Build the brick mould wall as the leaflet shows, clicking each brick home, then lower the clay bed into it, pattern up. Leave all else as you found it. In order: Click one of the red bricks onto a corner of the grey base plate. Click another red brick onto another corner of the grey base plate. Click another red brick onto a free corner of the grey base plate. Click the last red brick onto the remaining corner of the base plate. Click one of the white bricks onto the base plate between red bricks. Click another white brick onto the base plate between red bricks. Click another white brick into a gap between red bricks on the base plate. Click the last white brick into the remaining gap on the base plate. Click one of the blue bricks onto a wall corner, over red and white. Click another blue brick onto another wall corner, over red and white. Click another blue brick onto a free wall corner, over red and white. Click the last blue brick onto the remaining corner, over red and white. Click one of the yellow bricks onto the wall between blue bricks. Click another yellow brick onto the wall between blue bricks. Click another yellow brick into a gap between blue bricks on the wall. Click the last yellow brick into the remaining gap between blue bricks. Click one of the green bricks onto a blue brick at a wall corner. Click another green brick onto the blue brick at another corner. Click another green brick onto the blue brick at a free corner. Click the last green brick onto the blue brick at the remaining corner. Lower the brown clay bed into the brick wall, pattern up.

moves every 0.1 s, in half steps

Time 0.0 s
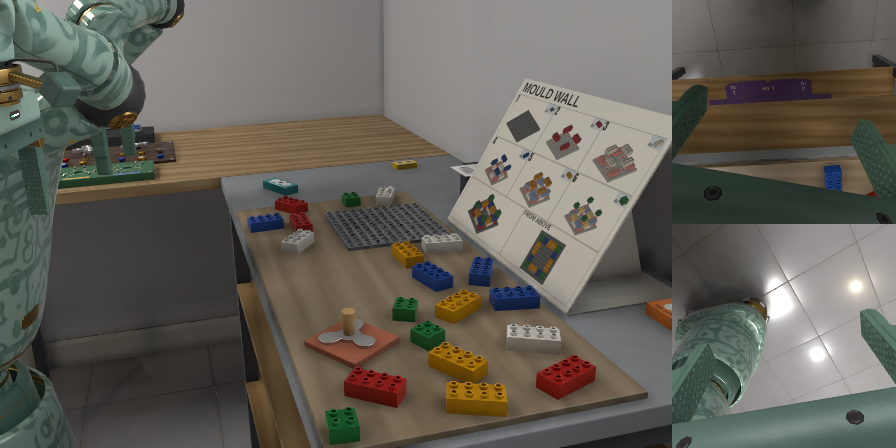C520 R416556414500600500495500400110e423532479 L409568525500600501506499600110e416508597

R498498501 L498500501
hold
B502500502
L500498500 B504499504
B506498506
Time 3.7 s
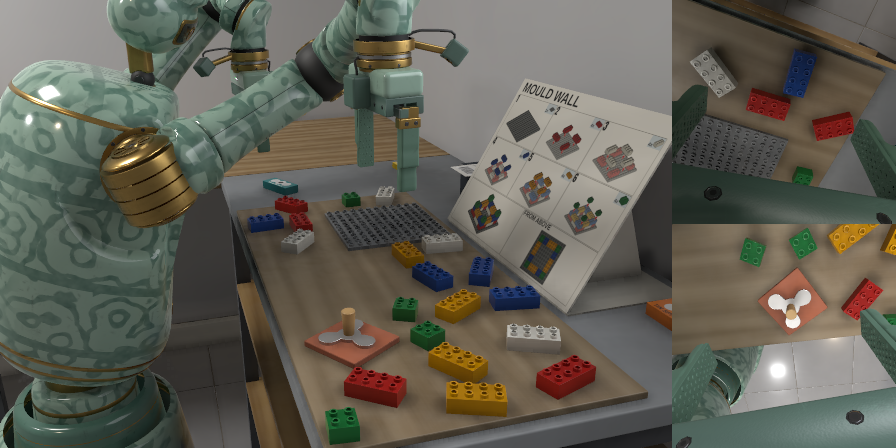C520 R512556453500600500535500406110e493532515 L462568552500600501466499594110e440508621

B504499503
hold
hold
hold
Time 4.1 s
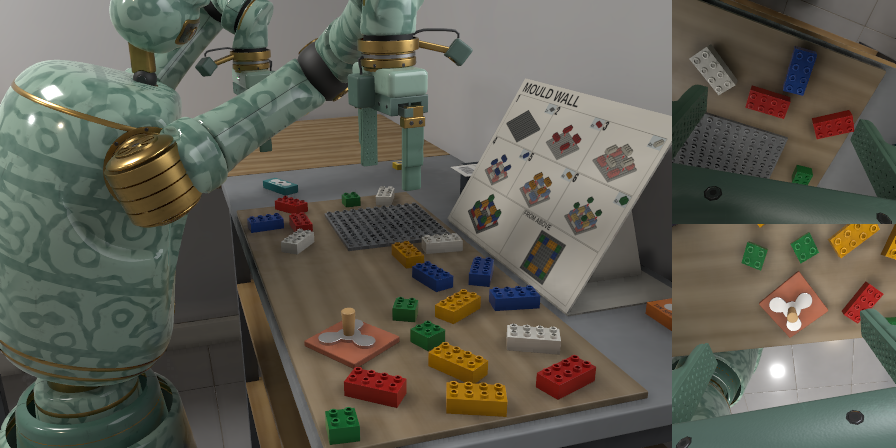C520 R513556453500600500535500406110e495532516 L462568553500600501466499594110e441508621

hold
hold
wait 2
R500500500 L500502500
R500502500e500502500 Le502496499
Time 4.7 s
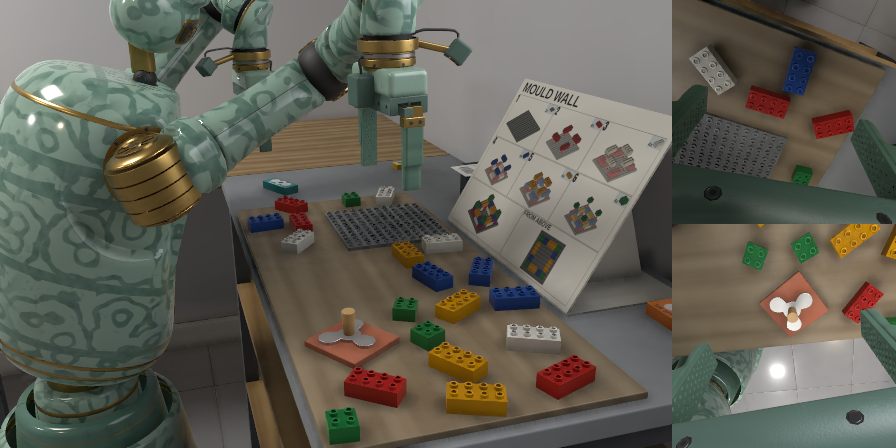C520 R513556454500600500535500406110e495532516 L463569553500600501466499594110e441508621

Re498500501 Le502488499
R498498499e496498501 L498496499e500484500
R498496499e496498501 Le500488500
hold
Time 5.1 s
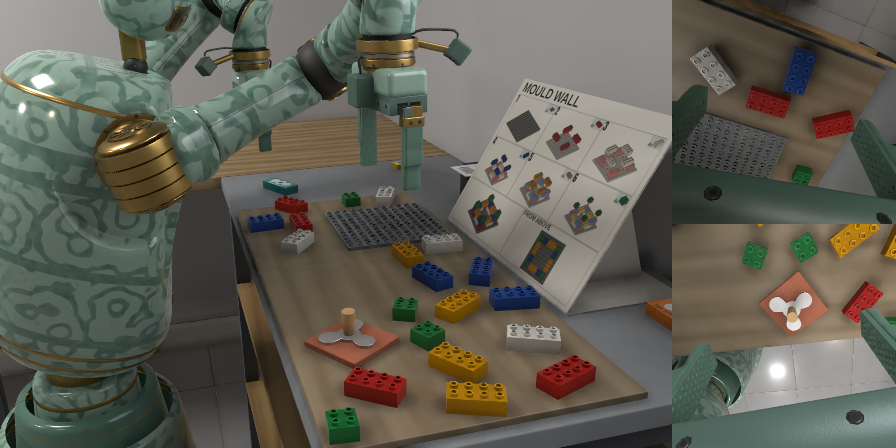C520 R513556453500600500535500406110e494531515 L462568552500600501466499594110e441506621

hold
L498498501
hold
hold
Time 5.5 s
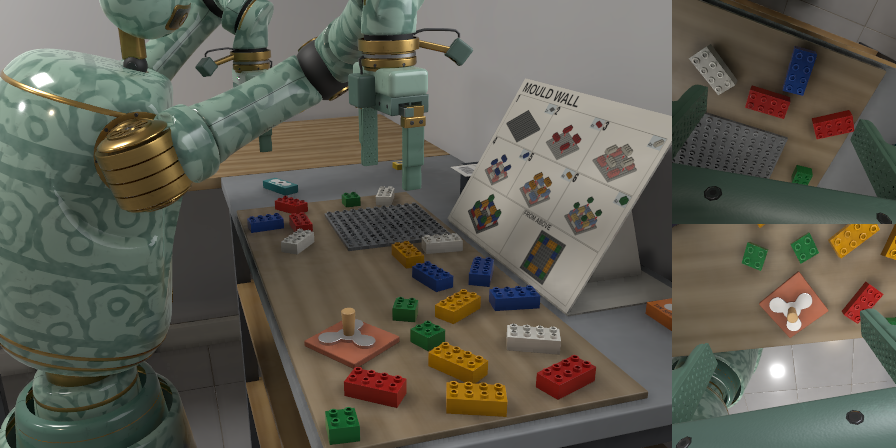C520 R513556454500600500535500406110e494531515 L463568553500600501466499594110e441505621

hold
R498500501 L502490506500510500460
L504482515500520500460
L506482530500526500460
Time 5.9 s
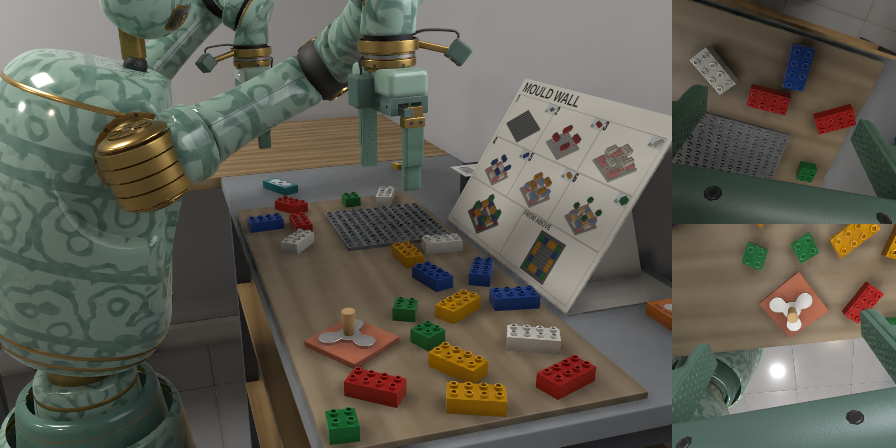C520 R513556454500600500535500406110e494531516 L463567554500600501473499596110e441506622

L511486543500532500500
L515490556500534500500
L517494566500534500460
L519502572500534500470
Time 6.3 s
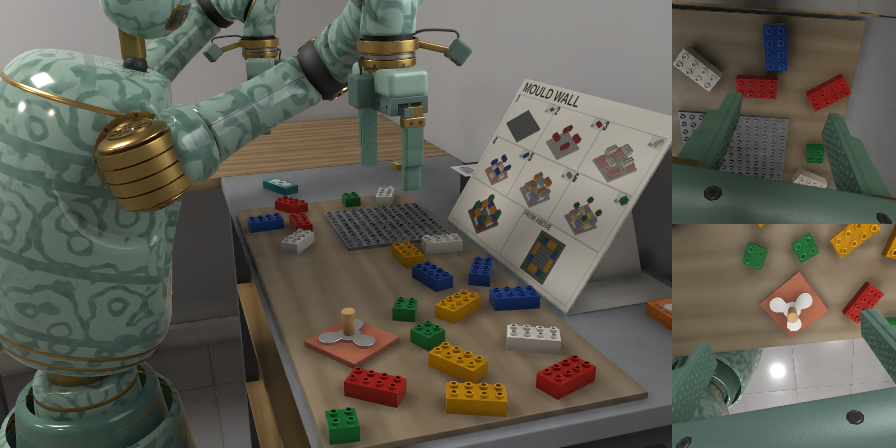C520 R513556454500600500535500406110e494531516 L466565565500600500497500600062e438512632

L519510572502534499500
L517528564501534498500
L514546554501536498500
L511560541500536500500
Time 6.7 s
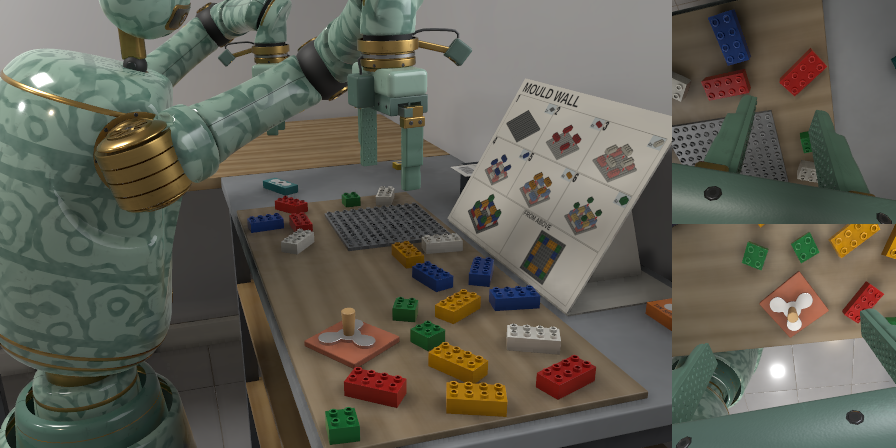C520 R513556454500600500535500406110e494531515 L470570579501600500523500597041e434523642

L508566529500534500500
L505570519502534499500
L504568514502534499500e510568514
L502560506500534500500
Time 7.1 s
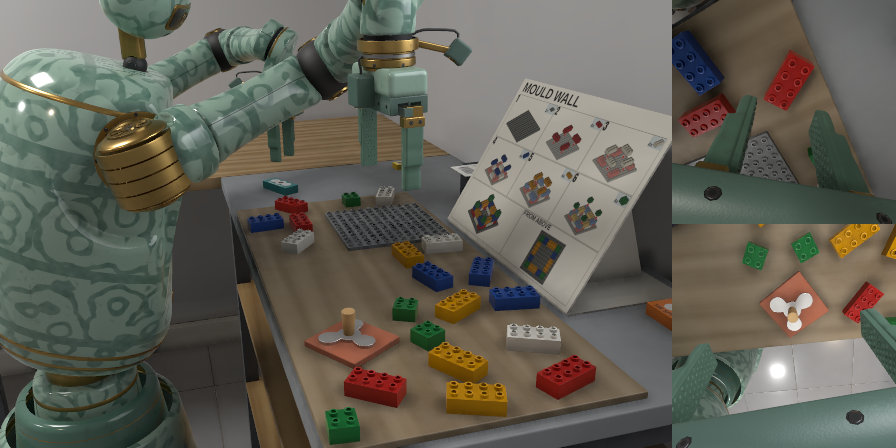C520 R513556454500600500535500406110e494531516 L471585584500600500547500588041e436537647

L499550502500534500500
L499540502500528500500
L501528502500522500500
L500514500499512498500
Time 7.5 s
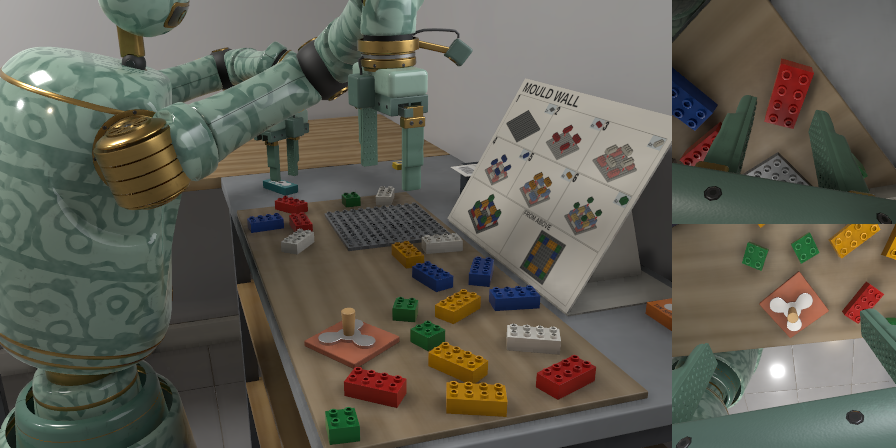C520 R513556454500600500535500406110e494531516 L471594585499600500564500576041e437547648

hold
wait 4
L498498499
hold
hold
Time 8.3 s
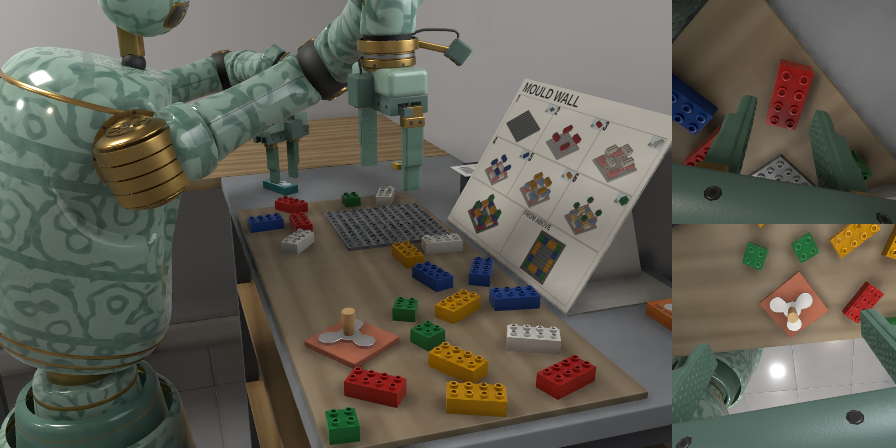C520 R513556454500600500535500406110e494531516 L471595584500600500566500575041e437547648

hold
L510508497500502500500
L518522497501504502500
L514540498
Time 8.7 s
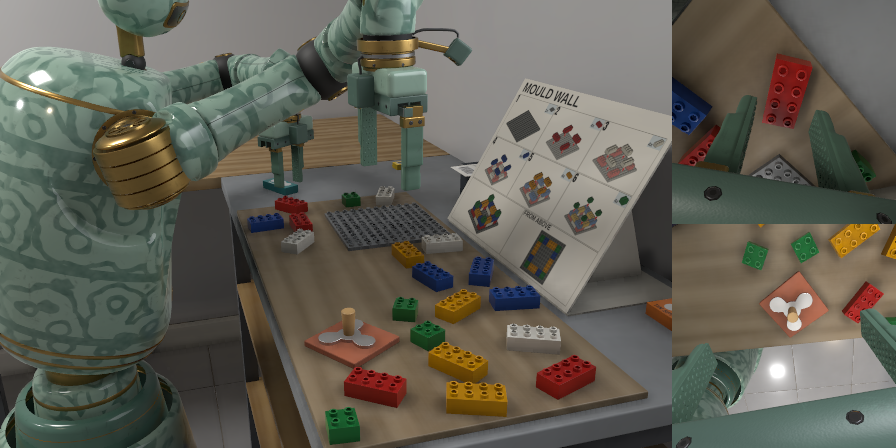C520 R513556454500600500535500406110e494531516 L474598584499600500567501574041e438549647

L504552499500502500500
L498548501
L498536501
L500524500
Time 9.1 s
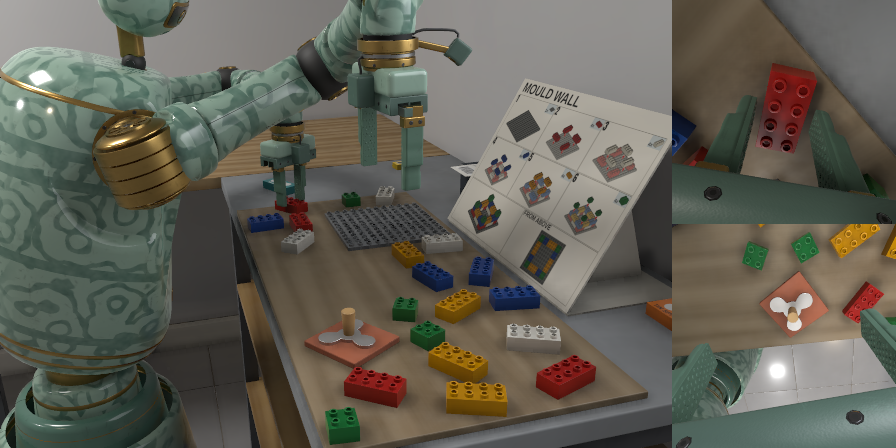C520 R513556454500600500535500406110e494531516 L474607584499600500567501574041e438556647

L500514500
L498506499
L498502499
hold
hold
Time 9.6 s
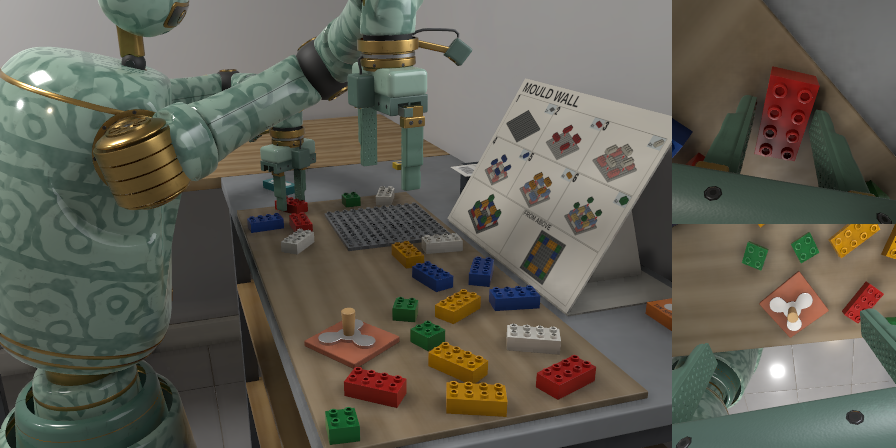C520 R513556454500600500535500406110e494531516 L474609584499600500567500574041e438558647

L500498500502500499460
L500498500502500499460
L500498500500500500469
hold
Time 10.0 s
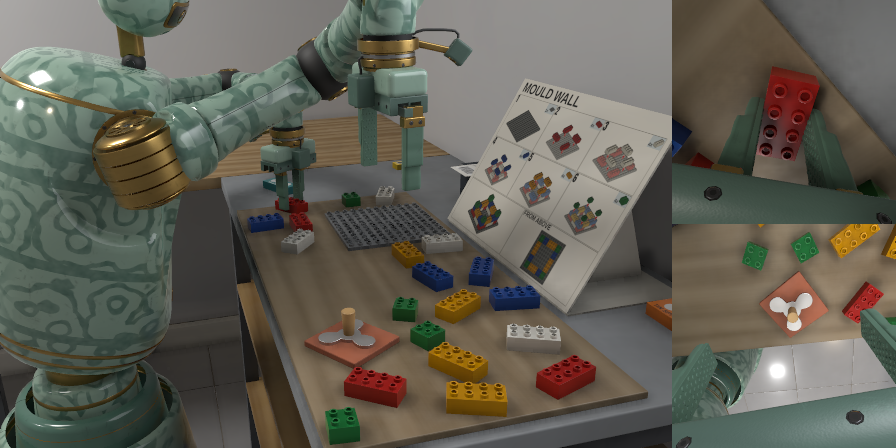C520 R513556454500600500535500406110e494531516 L474609584500600501567500574030e438557647

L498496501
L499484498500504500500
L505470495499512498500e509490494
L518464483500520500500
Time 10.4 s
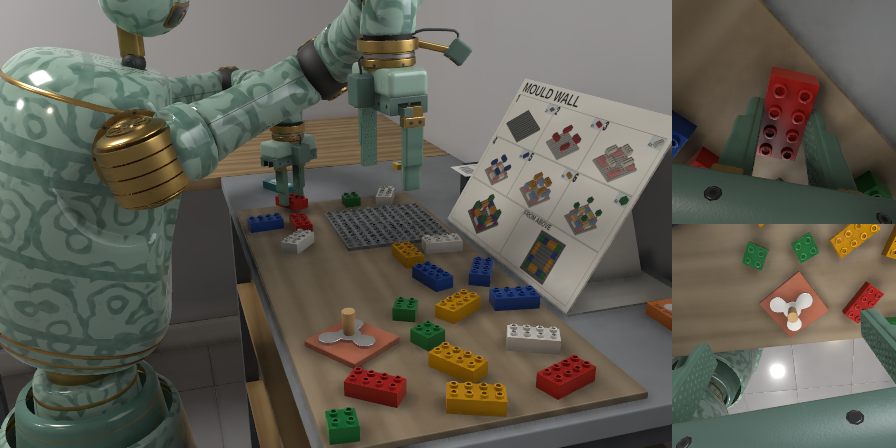C520 R513556454500600500535500406110e494531516 L474606584500600500570500571030e439556647

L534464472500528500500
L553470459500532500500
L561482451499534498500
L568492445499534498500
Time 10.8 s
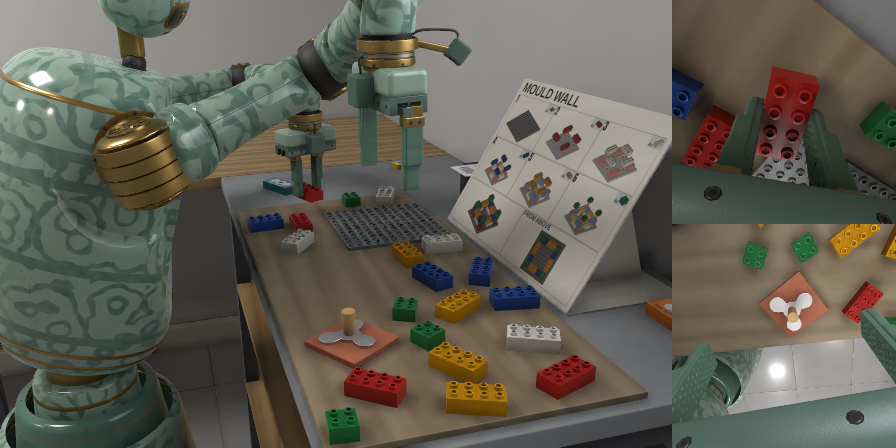C520 R513556454500600500535500406110e494531516 L485600576499600500584501554031e449554638

L569498447499532498500
L560504453499532498500e544524441
L551508459499532498500e534530448
L537514469499528498500
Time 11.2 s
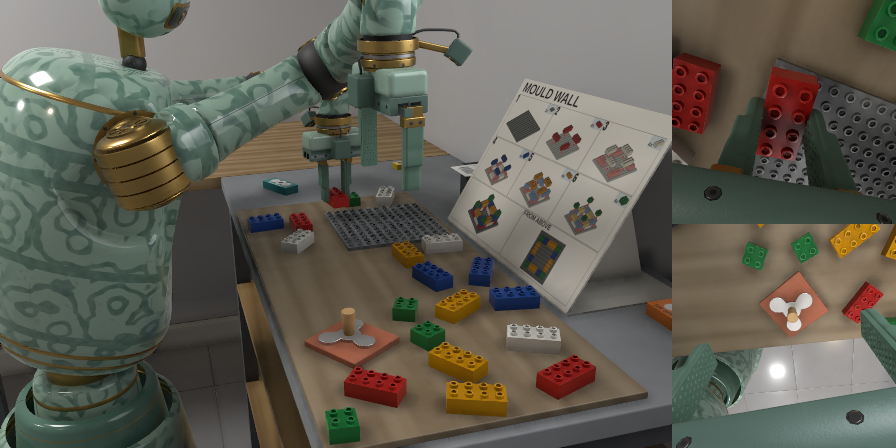C520 R513556454500600500535500406110e494531516 L498600566499600500595501532030e459557626

L524518481499520498500
L510512491499510498500
L501504498499504498500
hold
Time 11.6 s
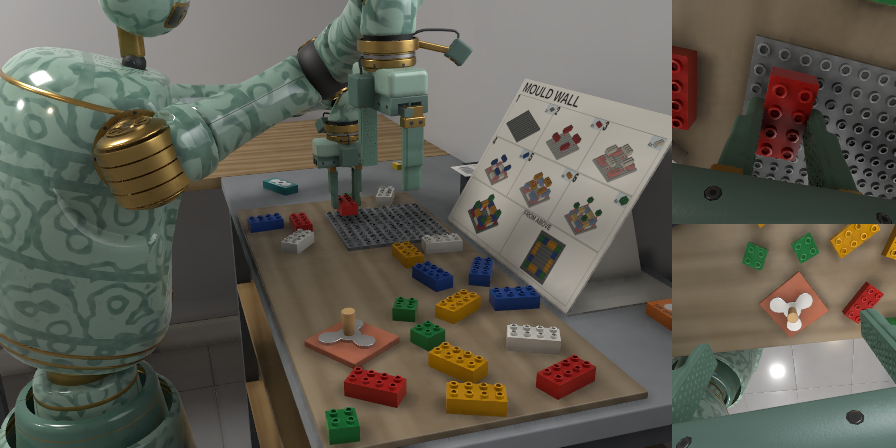C520 R513556454500600500535500406110e494531516 L501603564500600500597500523030e460561622

hold
L499512498502502499500
L499522496
L499518496502502499500
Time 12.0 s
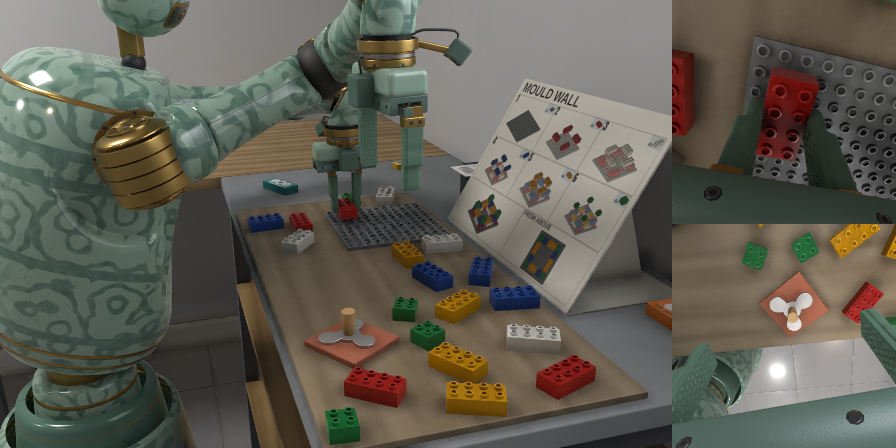C520 R513556454500600500535500406110e494531516 L501606563500600501598500522030e461563622

hold
L500500500
hold
L499500502
hold
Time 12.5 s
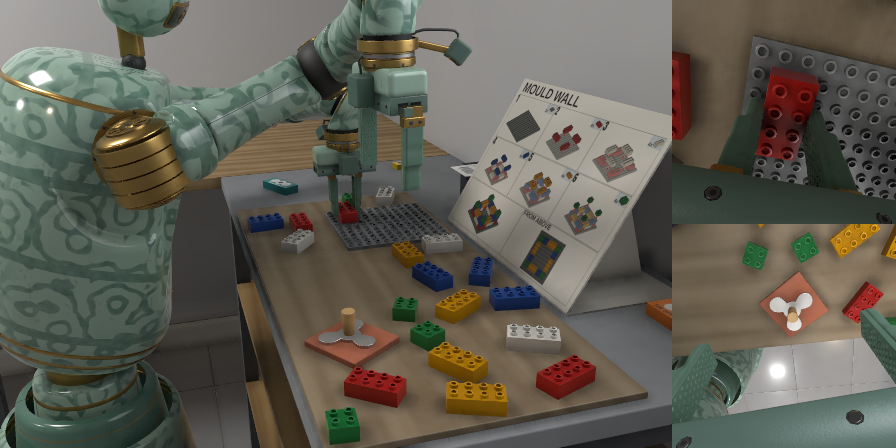C520 R513556454500600500535500406110e494531516 L501606563500600501598499521030e461563622

L496500501
L498500499
hold
L499502498
L499506498
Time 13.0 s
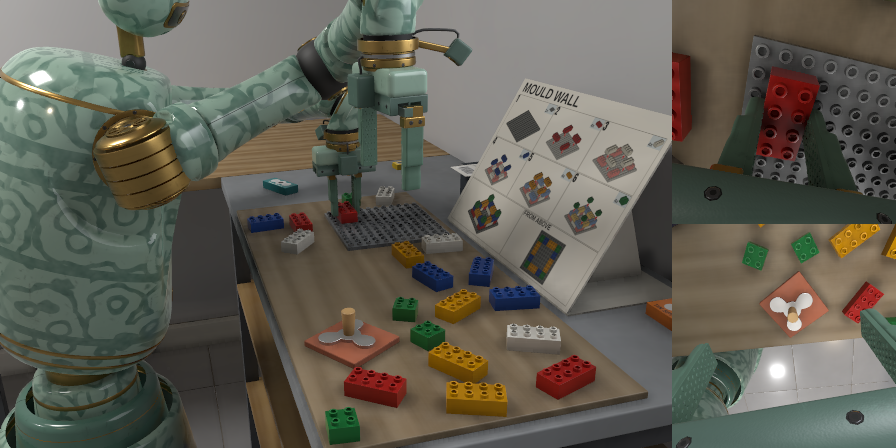C520 R513556454500600500535500406110e494531516 L501607563500600501598499521030e460563622

L500512500
L500520500
L500528500
hold
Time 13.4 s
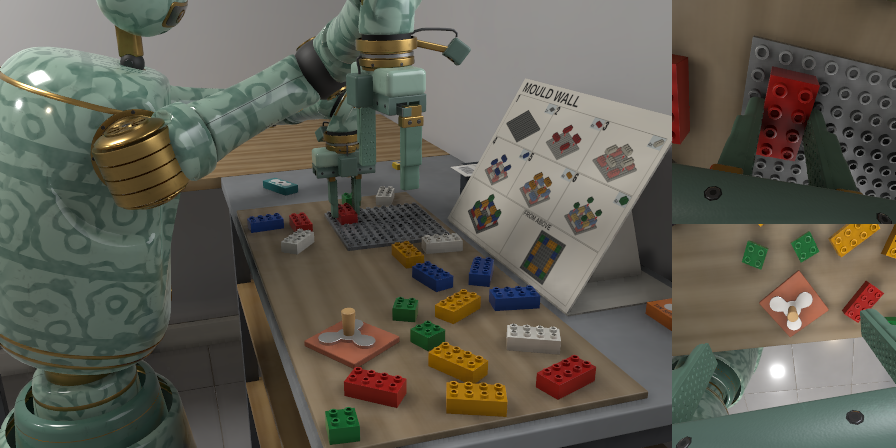C520 R513556454500600500535500406110e494531516 L501607563501600501598499521030e460564622

hold
L500512500
L499504498
L499502498
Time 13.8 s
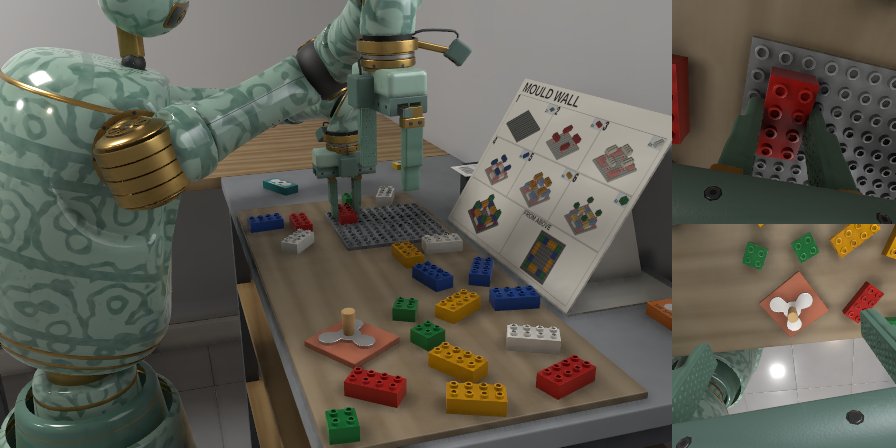C520 R513556454500600500535500406110e494531516 L501607563501600501598499521030e460564622

hold
hold
hold
L499502498500500500511
hold
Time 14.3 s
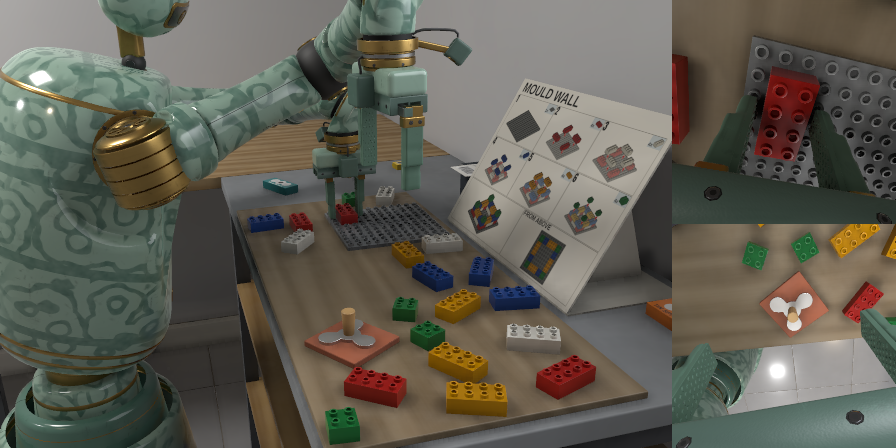C520 R513556454500600500535500406110e494531516 L501608563500600501598499521041e461564622

hold
L498498501
L498496501
L498480501
L493460498
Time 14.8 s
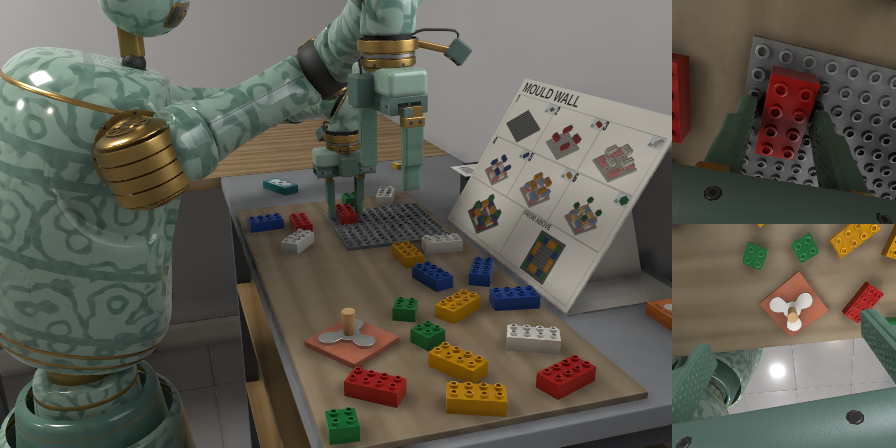C520 R513556454500600500535500406110e494531515 L501606563500600501598499521041e461563622

L471450491
L442456482500498500500e497462511
L421474475499494502500e493472514
L417492475499492502500e493482512
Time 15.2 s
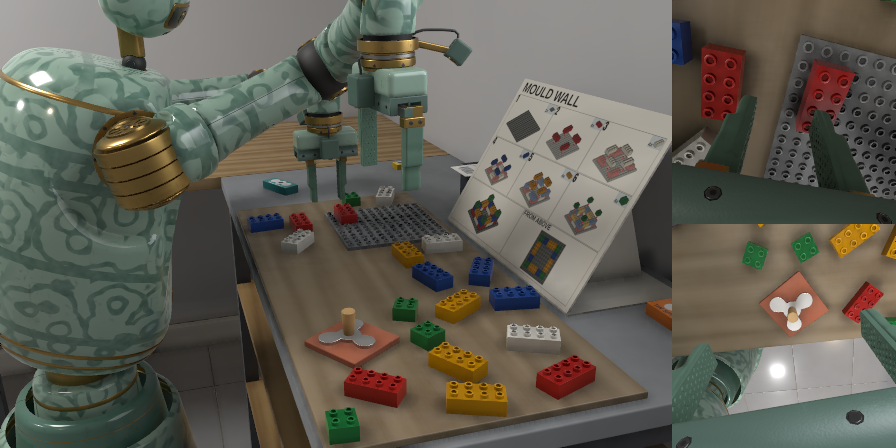C520 R513556454500600500535500406110e494531516 L491598560501600501597499523041e460555624

L430506479e496494507
L450514484498496501500
L473512493
hold
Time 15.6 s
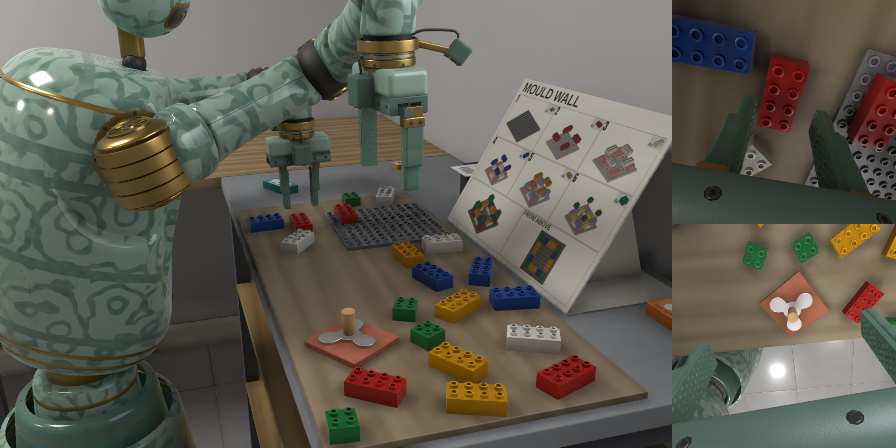C520 R513556454500600500535500406110e494531516 L480600556501600500597499526041e459554625

L498500499501500502500
hold
L500502500
L500516500500502500500
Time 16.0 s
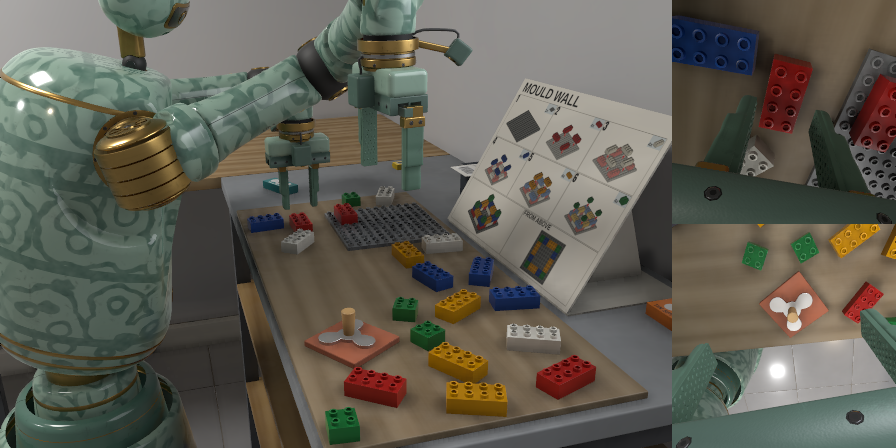C520 R513556454500600500535500406110e494531516 L480600556500600500597500526041e459554625

L498530499
L497536497500502500500
L499532498
L500524500
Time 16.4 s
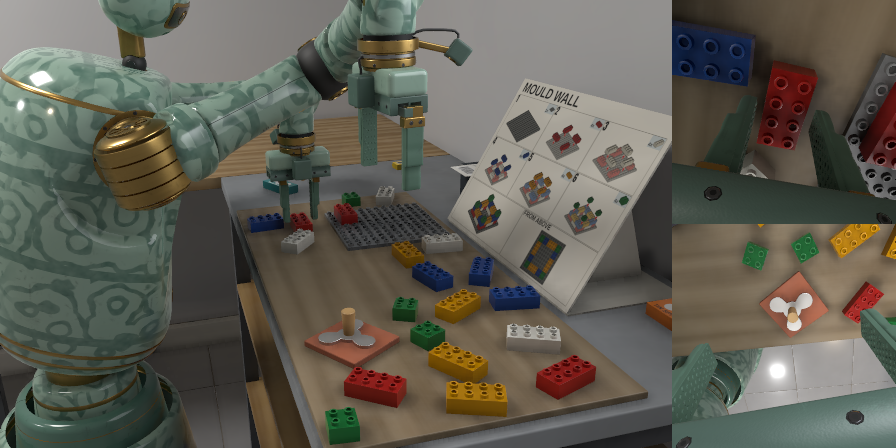C520 R513556454500600500535500406110e494531516 L480607556500600500597500525041e459560625

L498516501
L498508501
hold
hold
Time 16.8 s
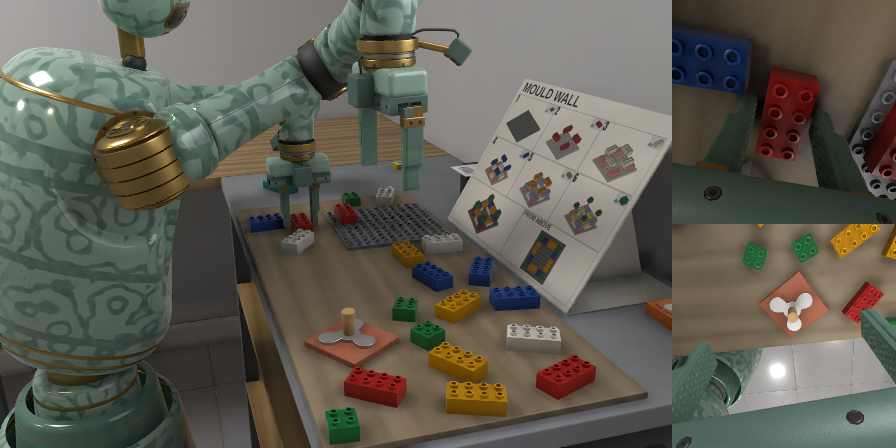C520 R513556454500600500535500406110e494531516 L480609556500600500597500525041e459562625

hold
L500498500500500500460
hold
hold
hold
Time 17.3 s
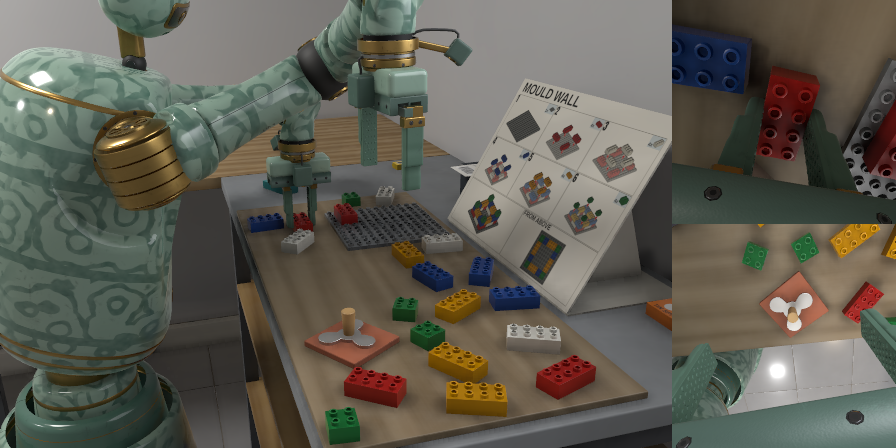C520 R513556454500600500535500406110e494531516 L480609556500600500597500525030e459562625

L498488499
L498470499
L501460498500504500500e503474497
L505460497500510500500e504480493
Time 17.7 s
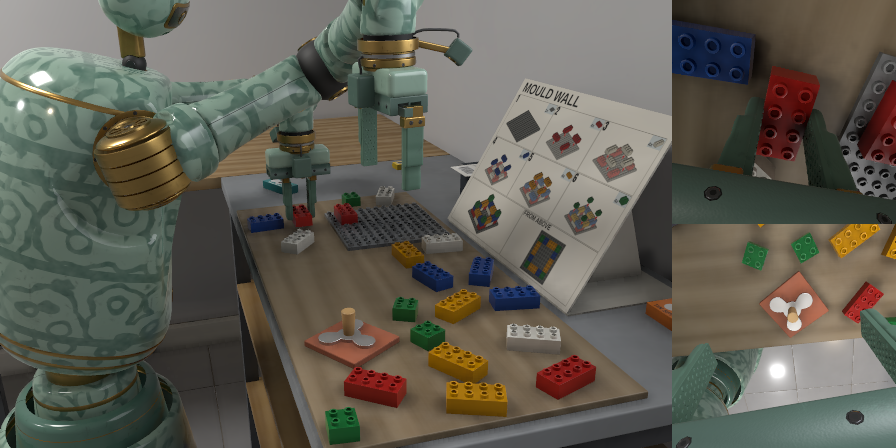C520 R513556454500600500535500406110e494531516 L480604556500600500597500524030e459558625

L513468493500518500500
L519478487500528500500
L524486481500534500500
L528490480500536500500
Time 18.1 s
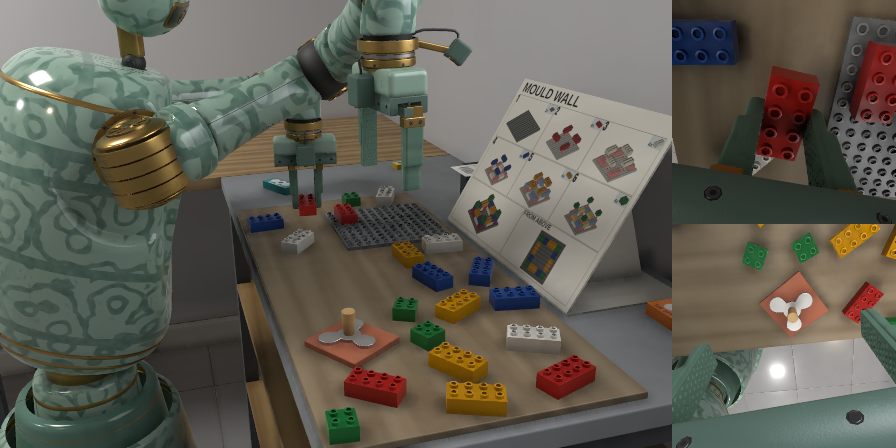C520 R513556454500600500535500406110e494531516 L484599553499600500600501505030e461556621

L528494480500536500500
L530496480499536498500
L532496479499536498500
L532496479499536498500e514520465
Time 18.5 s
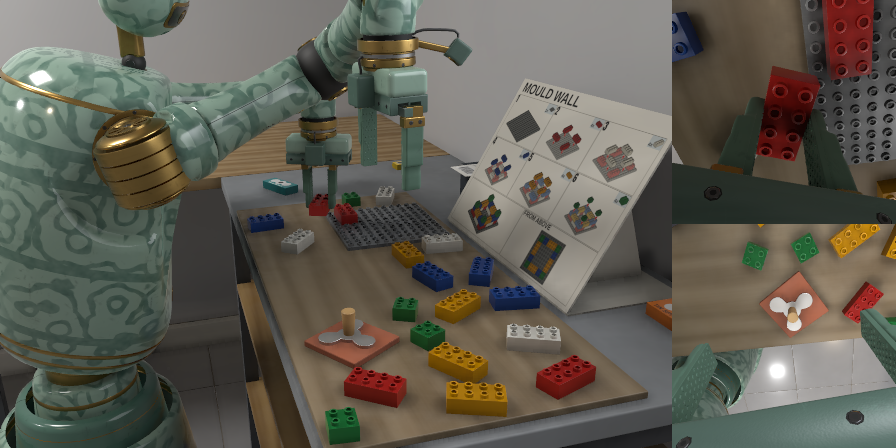C520 R513556454500600500535500406110e494531516 L491598549499600500598501478030e464559614

L530498480500536500500
L530500480500536500500
L530500480499534498500
L530500480499536498500
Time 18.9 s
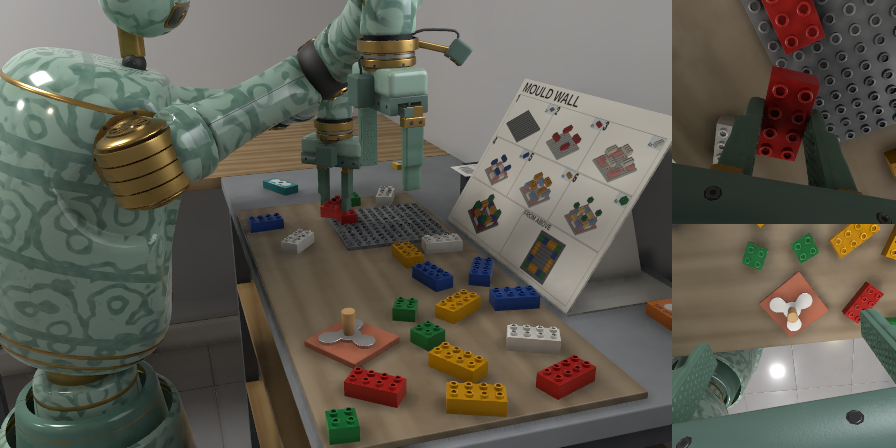C520 R513556454500600500535500406110e494531516 L497598545499600501588501453030e467562607

L530500480499536498500
L530502480500536500500
L528506480500536500500e506506467
L526506483499536498500e505504472
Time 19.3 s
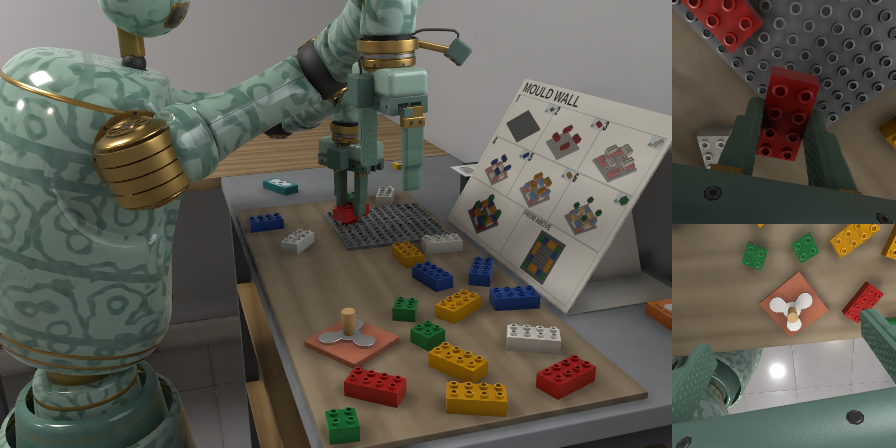C520 R513556454500600500535500406110e494531516 L504599541498600501573502431030e469564600

L525506485499536498500e504504474
L521508486499534498500e504508476
L517510487499534498500e503510479
L514512490499536498500e502508483
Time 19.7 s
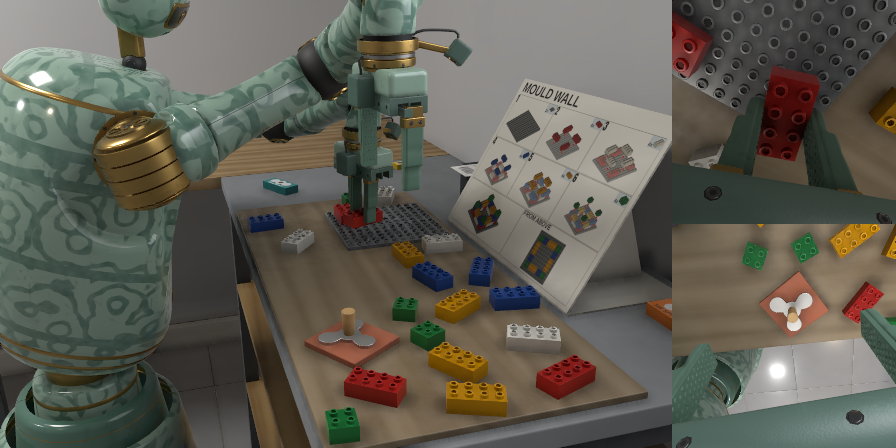C520 R513556454500600500535500406110e494531516 L509601538499600501553502415030e470566594

L513512493499536498500e500508485
L507514494500536500500e499510490
L503512497500532500500e501506496
L501510498499526498500e500502500
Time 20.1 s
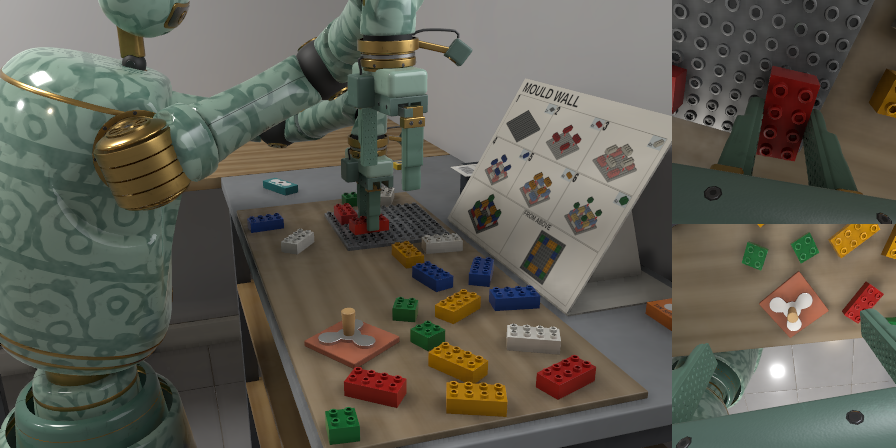C520 R513556454500600500535500406110e494531516 L511604537499600501529502404030e470567592

L500506500501518498500
hold
L500500500500502500500
hold
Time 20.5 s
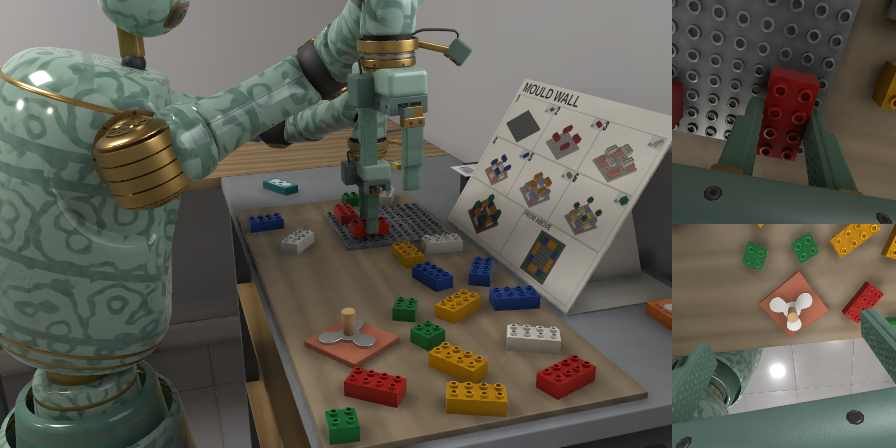C520 R513556454500600500535500406110e494531516 L511605537500600502521502402030e469568592

hold
L498504501
L498510501498500499500
L498510501
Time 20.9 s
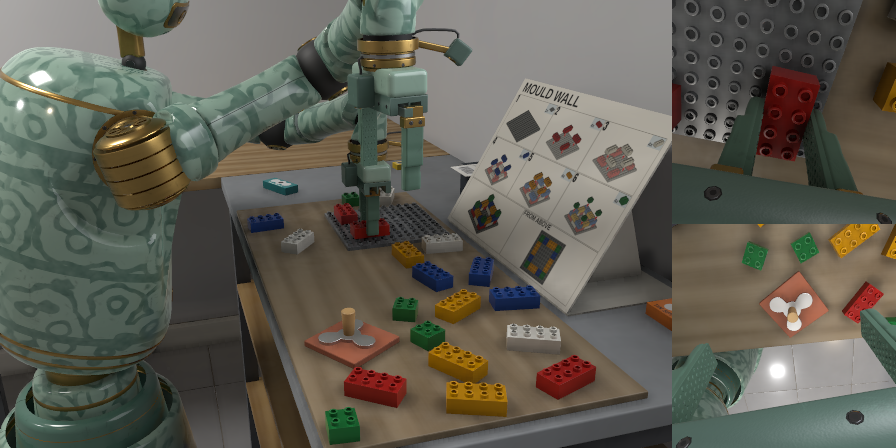C520 R513556454500600500535500406110e494531516 L511606537500600501521501402030e469569592

L498504501
hold
L499502498
L502502499
L502500501
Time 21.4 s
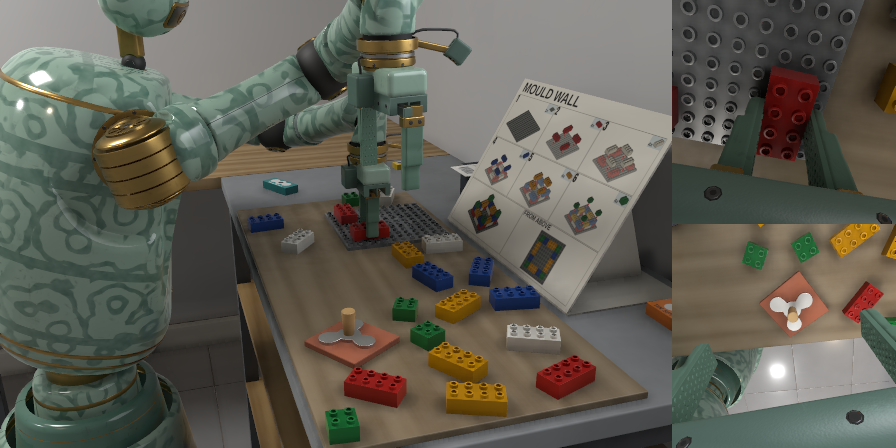C520 R513556454500600500535500406110e494531516 L511607537500600501521501402030e469570592

L501500502
L499500502
L499502502
L500504500
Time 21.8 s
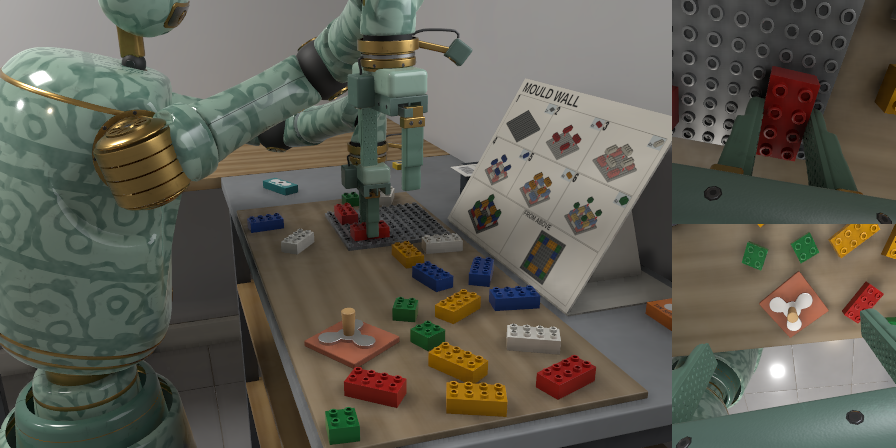C520 R513556454500600500535500406110e494531515 L511607537500600501521500402030e469570593

L500508500
L500512500
L500520500
L500528500
